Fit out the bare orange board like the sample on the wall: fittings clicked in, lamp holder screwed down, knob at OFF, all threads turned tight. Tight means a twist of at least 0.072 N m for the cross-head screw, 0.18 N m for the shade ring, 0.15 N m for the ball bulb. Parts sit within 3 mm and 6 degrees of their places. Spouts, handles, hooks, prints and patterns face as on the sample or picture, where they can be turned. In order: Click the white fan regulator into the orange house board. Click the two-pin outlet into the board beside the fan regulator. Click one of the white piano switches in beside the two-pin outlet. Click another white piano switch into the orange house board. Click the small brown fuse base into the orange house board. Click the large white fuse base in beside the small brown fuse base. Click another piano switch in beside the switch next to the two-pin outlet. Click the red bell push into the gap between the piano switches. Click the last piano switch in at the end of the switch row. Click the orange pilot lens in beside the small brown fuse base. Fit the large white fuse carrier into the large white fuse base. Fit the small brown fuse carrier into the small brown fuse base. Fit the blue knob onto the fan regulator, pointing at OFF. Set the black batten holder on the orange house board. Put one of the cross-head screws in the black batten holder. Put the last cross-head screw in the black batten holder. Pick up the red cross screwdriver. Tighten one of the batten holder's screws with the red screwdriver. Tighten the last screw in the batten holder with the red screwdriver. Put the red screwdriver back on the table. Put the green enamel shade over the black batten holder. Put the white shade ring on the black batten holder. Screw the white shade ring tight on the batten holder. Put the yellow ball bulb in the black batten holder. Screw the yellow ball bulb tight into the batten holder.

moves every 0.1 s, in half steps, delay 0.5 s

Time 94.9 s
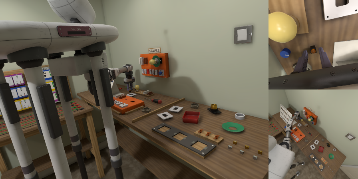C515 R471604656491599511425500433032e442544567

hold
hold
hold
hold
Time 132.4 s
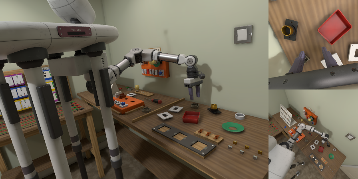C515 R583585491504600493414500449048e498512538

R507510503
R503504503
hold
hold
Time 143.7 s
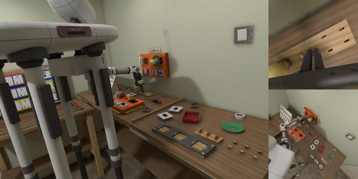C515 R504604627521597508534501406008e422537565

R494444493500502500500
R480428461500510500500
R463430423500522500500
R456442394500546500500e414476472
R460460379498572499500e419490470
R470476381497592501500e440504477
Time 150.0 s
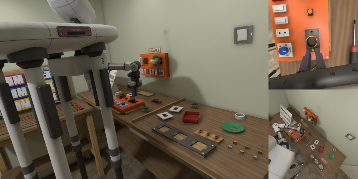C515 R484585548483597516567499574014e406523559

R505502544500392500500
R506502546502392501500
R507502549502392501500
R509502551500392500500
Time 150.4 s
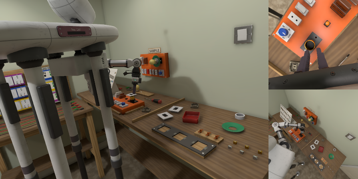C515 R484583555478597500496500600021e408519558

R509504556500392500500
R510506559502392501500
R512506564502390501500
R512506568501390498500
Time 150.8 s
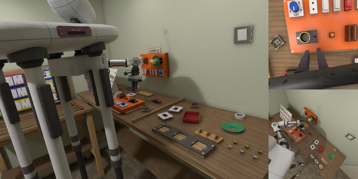C515 R485583564485598484426500567021e406518557

R511508576501392498500e495494496
R513510582500392500500e504494500
R516512590500392500500
R517512598502394501500
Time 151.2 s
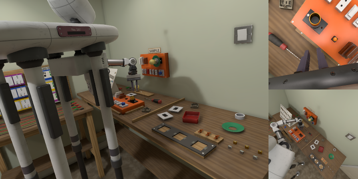C515 R487584578503598478401500484021e403515555

R519516613502396501500
R524522623500402500500
R528526623500420500500
R531528611502442501500
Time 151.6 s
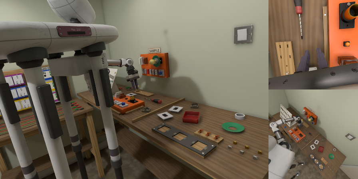C515 R489585592517597486435500424021e403514555

R527524579502468501500
R520518545502486501500
R511510520
R506506507
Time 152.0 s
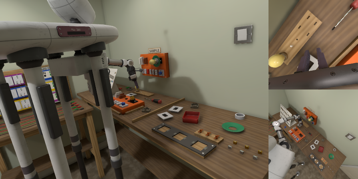C515 R493588615523597501505500400021e412513558

R502504501500500500500
hold
hold
hold
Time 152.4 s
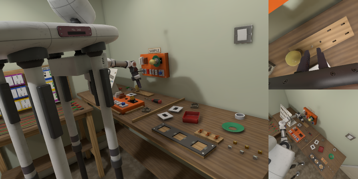C515 R499593633521597508533500406021e427520563

R498512499
R498526499
R498540499
R500544500
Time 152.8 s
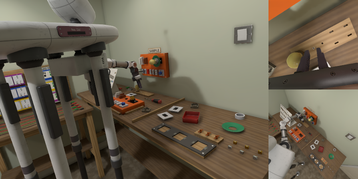C515 R499594634521597508533500406021e427521564

R502536501
R500522500
R500510500
hold
hold
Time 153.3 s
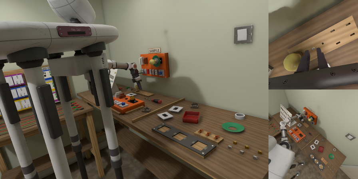C515 R499599634521597508533500406021e427523564

R500500500500498500479
hold
hold
hold
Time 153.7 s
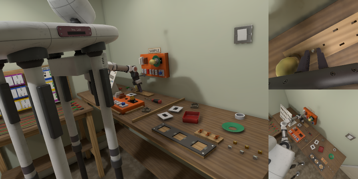C515 R499604634521597508533500406021e427526565

hold
hold
hold
hold
hold
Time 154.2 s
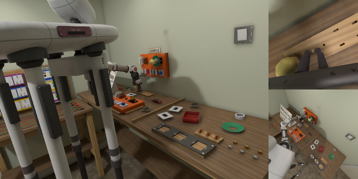C515 R499604634521597508534500406021e427526565

hold
R501474498
R498448495
R485424470500502500500
R472420438500506500500
R460436409500514500500
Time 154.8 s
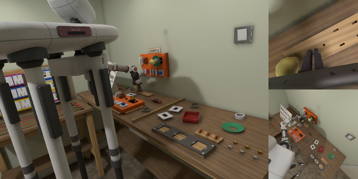C515 R499604634521597508534500406008e427526565

R456462388498524499500e410448455
R455482376498536499500e409466454
R456492373497546501500e406498460
R456496373497558501500e411516464
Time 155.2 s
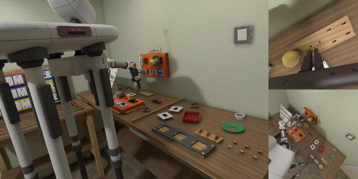C515 R496590627521597508532501405008e421515561

R459500372498570499500e414540468
R460504370498582499500e426544470
R462510371499590502500e441540475
R465514378499594502500
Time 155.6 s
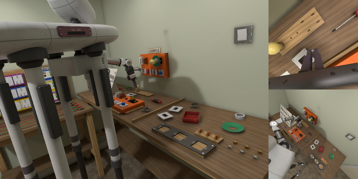C515 R488585606522597505514501401008e407507554

R470520392497590501500
R480524429498566499500
R492526464498536499500
R497520486500516500500
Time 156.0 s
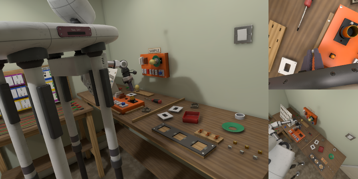C515 R480586579521598493462501407008e389513546

R500510496
R500502500500500500500
R500500500
hold
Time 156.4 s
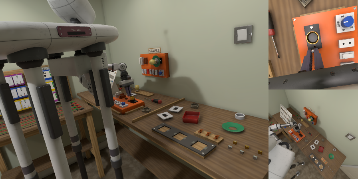C515 R475590560513598483420500440008e382518543

hold
R500504500
R500506500
R502510501
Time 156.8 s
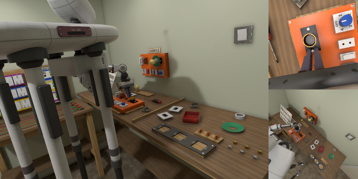C515 R475592559512598483418500443008e382520544

R502514501
R500510500
hold
hold
hold
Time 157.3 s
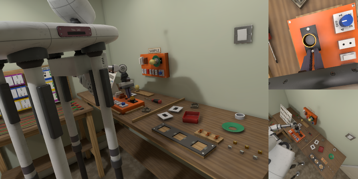C515 R475593559512598483418500443008e382520544

R500508500
R500516500
hold
R500504500
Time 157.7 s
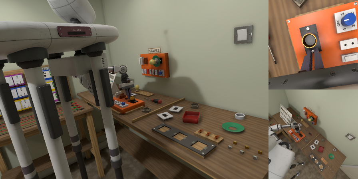C515 R475595559512598483418500443008e383521544

hold
hold
R500504500500500500510
R500504500500500500506
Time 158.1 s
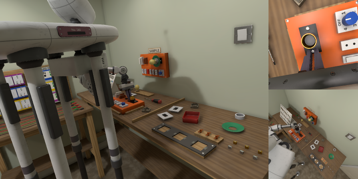C515 R475596559512598482418500443008e383522545

hold
hold
hold
hold
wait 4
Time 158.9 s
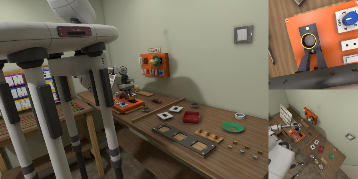C515 R475597559512598482418500443018e383522545

R500476500
R504450500502500501500
R527432498510500507500
R556434496520500515538e562448529
R587456494532500522500e608472559
R607482493538500527500e645498577
R618498494542500529500e676500573
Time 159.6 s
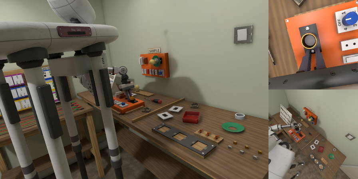C515 R475595559512598483418500443014e383521544

R620506495544500530500e692500554
R617512491545500528500e702490525
R614520492543500527500e702488499
R601532493537500525500
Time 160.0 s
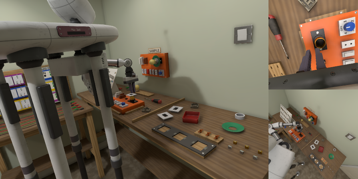C515 R485582559503600496418500443018e395512550

R583544494531502520500
R549542497521502513500
R520532498510500507500
R504520500
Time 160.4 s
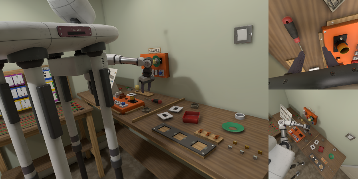C515 R510583557482595527418500443052e435512562

R500510500
hold
hold
hold
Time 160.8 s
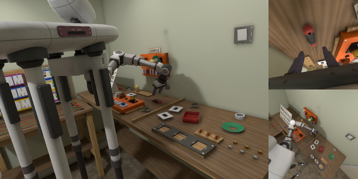C515 R528591556468582547418501443052e468515558

R497518501500502500500
R497536501500504500500
R498552499
R498558499
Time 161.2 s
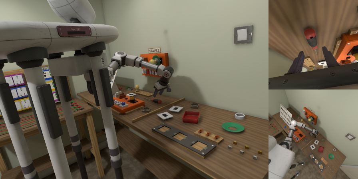C515 R529593556468582548418501443052e468516558

R500548500
R500532500
R500514500
hold
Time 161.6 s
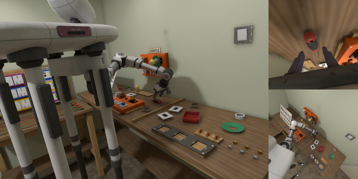C515 R528598556469582548417501444052e468517558

hold
R500500500500500500468
hold
hold
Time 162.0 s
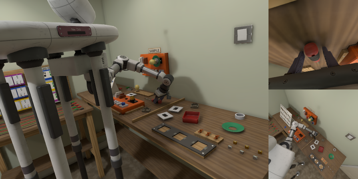C515 R528607556469582548417501444052e470523559

hold
hold
hold
hold
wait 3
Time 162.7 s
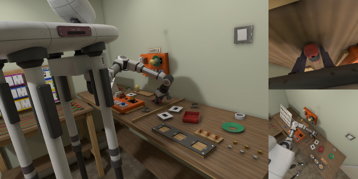C515 R528607556469582548417501444033e470523559

R500474500500500500505
R500444500498500499500
R498412495495500496500
R494390484488500493500
R484384465481500488500
R474390448476498485500
R465404429471498481500
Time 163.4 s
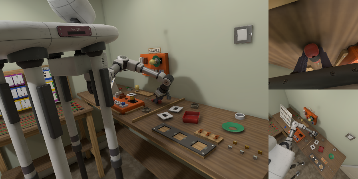C515 R528606556469582548417501444032e470522559

R457420412464500478500e412490508
R451440396459500474500e405514514
R446458388453498471500e403536518
R444482382452498471500e403558519
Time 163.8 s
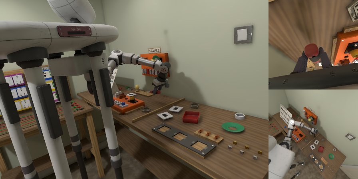C515 R527584552474587541417501444033e460511558

R448506388453498471500e410576518
R465532424467500480500
R484544467482500490500
R486522503496500498500
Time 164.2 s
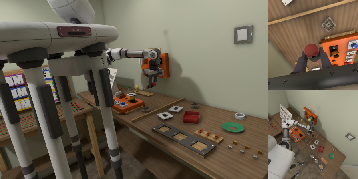C515 R518567534489598518417501444033e442507560

R477488527503500503500
R469468543508500506500
R464468554511498509500
R463472556511500509500e462488488
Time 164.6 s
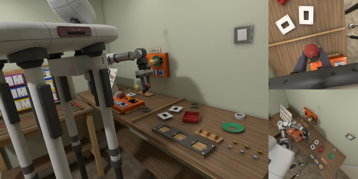C515 R508567513509599489418501443033e424520563

R463476556510500507500
R460482559510500507500
R460486559512500507500
R469492548510500507500
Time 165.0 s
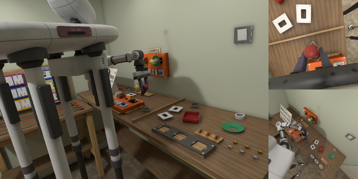C515 R503568517508599489418501443033e417521562

R477496534508500506500
R488500519
hold
R499500502502500501505
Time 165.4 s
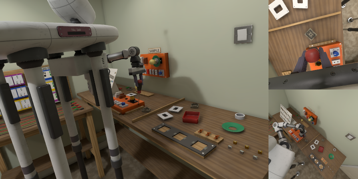C515 R495562529503600496418500443032e408520559

hold
hold
hold
hold
